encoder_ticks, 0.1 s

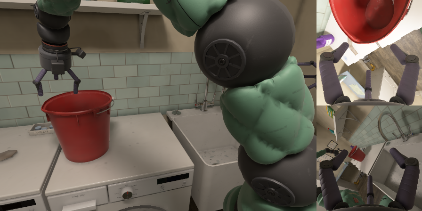R joints 52 15 15 95 71 85 54, 493 -411 1217, 67 74 -7, 71 -66 -23, 102. L joints 34 13 7 80 -19 48 138, 516 596 1209, 32 20 -92, -19 -94 -27, 102. Torso joints 308. Camera -118 415 1393, 89 -24 -39, -26 -97 2
2638,2223,2215,3126,2853,3015,2664,102,2431,2190,2123,2958,1834,2593,3612,102,308

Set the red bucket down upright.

2637,2224,2215,3126,2853,3014,2664,102,2422,2077,2150,3080,1818,2568,3639,102,308
